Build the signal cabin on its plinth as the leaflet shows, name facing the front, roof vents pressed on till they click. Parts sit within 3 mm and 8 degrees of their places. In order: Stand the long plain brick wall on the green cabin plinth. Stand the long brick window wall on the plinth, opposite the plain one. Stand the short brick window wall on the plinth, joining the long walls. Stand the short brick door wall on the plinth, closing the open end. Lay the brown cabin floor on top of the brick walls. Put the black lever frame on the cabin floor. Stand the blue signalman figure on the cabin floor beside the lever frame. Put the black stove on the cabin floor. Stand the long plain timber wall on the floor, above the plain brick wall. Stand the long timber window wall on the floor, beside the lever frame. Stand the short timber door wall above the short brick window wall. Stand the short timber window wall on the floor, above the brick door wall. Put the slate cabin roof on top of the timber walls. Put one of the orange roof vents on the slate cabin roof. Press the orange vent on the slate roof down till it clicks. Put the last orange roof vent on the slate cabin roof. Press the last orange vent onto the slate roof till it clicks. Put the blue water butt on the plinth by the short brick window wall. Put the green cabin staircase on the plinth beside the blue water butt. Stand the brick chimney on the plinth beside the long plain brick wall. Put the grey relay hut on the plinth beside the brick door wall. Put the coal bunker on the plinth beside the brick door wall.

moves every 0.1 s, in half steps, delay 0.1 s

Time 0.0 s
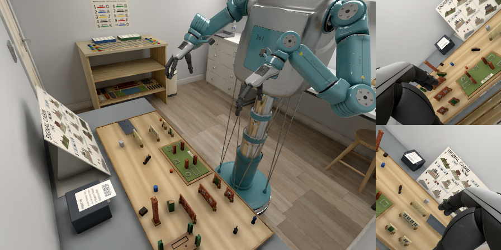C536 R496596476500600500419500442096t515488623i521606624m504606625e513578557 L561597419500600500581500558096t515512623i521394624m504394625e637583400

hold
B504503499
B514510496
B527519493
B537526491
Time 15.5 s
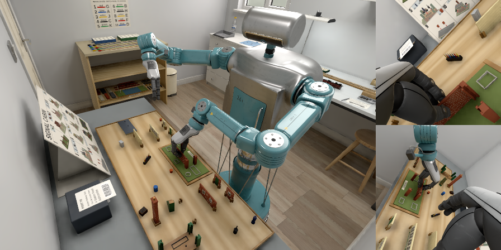C536 R467616468500600500524500403096t515488623i521606624m504606625e485601547 L499659411500600499585501552000t515460624i522446625m504446626e569610370

hold
hold
Lt500494498i499504499m500503499
Lt499500500i500501500m500501500
Lt500501500i500499500m500499500
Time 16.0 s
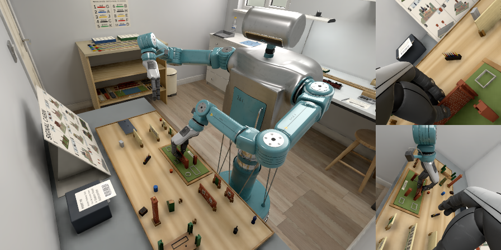C536 R467616468500600500524500403096t515488623i521606624m504606625e485601547 L499659411500600499585501552000t515461624i521446625m504446626e569610370

L500502500t500501500i500498500m500498500
Lt500502500i500497500m500497500
Lt500502500i500497500m500497500
Lt500505500i500495500m500494500
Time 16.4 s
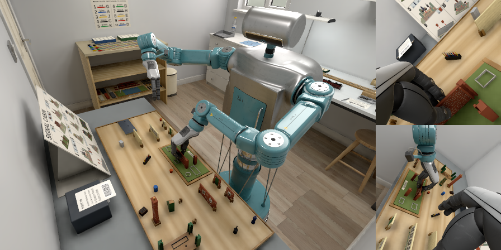C536 R467616468500600500524500403096t515488623i521606624m504606625e485601547 L499659411500600499585501552005t515463625i522443625m504444626e569610370

Lt500504500i500497500m500495499
Li500498500
hold
L500492500
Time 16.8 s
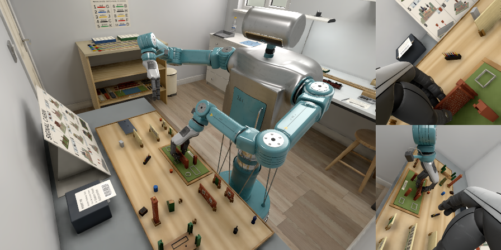C536 R467616468500600500524500403096t515488623i521606624m504606625e485601547 L499659411500600499585501552013t515467625i522440625m504439625e569610370

L500478500
L500468500
L500466500
L500476500
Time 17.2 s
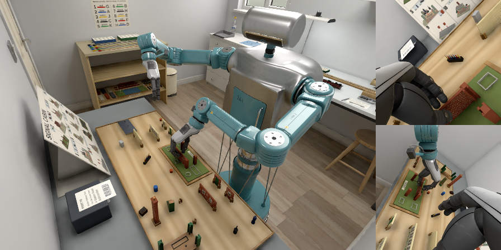C536 R467616468500600500524500403096t515488623i521606624m504606625e485601547 L499654411500600499585501552013t515467625i522440625m504438625e569608370

L500488500
hold
hold
hold
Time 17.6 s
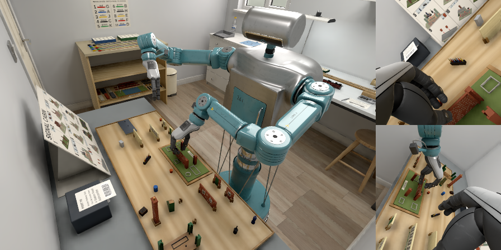C536 R467616468500600500524500403096t515488623i521606624m504606625e485601547 L499652412500600498585501552013t515467625i522440625m504438625e569607370

L507490488t500501500i499498500m500499500
L513480473
L527478447
L540486428500498500500t500501500e559486449
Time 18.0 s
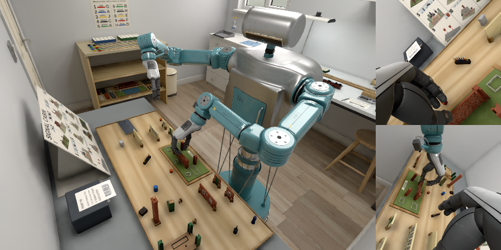C536 R467616468500600500524499403096t515488623i521606624m504606625e485601547 L502649406500600498585501552015t515468624i521438625m504438625e573606365

L546492416502496500500
L548494414
L548496412
L548498412500498498500
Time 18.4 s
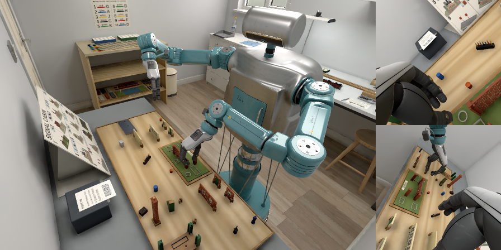C536 R467616468500600500524499403096t515488623i521606624m504606625e485601548 L512647388499600499585501553016t515469624i521438625m504437625e589604354

L550498412e586486464
L548498412500498500500
L546500416500498500500
L542506422502496500500
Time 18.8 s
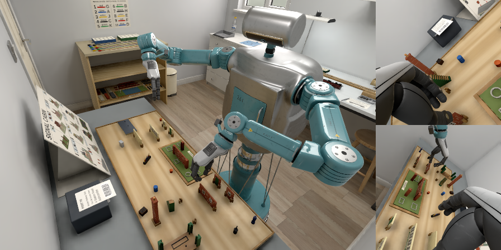C536 R467616468500600500524499403096t515488623i521606624m504606625e485601548 L522647370500600500584500555016t515469624i521438625m504437625e607602348

L531510441
L520514463
L511510483
hold
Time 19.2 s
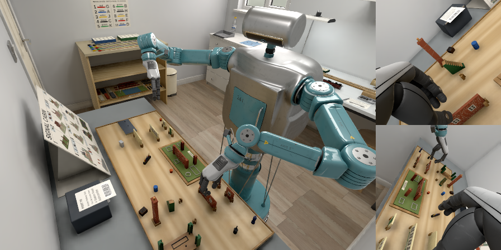C536 R467616468500600500524500403096t515488623i521606624m504606625e485601548 L527649361500600500583500556016t515469624i521438625m504437625e616602347

hold
hold
L496512508
L491524514
L489536515
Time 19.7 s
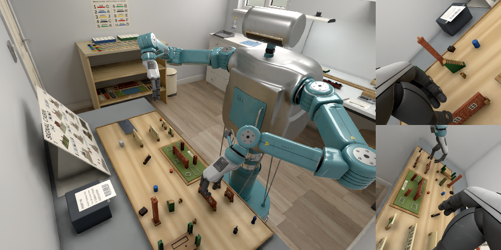C536 R467616468500600500524500403096t515488623i521606624m504606625e485601547 L526651362500600500583500556016t515469624i521438625m504437625e615603347

L491542514
L496538510e490512504
L500530504
L500516500
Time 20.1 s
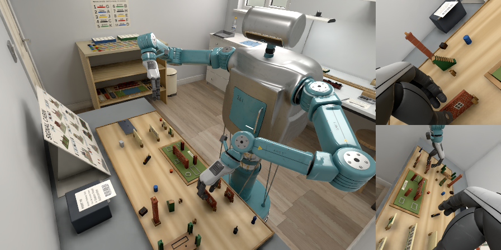C536 R467616468500600500524500403096t515488623i521606624m504606625e485601547 L525659364500600500583500556016t515469624i521438625m504437625e613606348

hold
hold
Lt500497500i500502500m500503500
Lt500495500i500505500m500505500
Lt500495500
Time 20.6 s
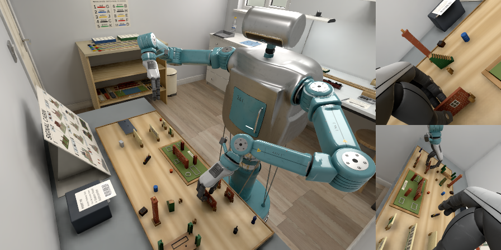C536 R467616468500600500524500403096t515488623i521606624m504606625e485601547 L525660364500600500583500556014t515467624i521439625m504439625e613607348

Lt500495500i500505500m500505500
Lt500495500i500505500m500505500
Lt500495500i500505500m500505500
Li500506500m500505500
